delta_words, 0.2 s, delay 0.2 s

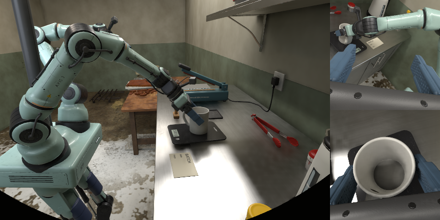R 127 325 744, 68 73 -3, -4 0 -100, 94. L -211 50 921, 56 31 -77, -74 -25 -63, 94. Camera 1322, -1 37 93, 100 3 0

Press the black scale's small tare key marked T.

R left 64 up 39 near 6 tipleft 1 L left 1
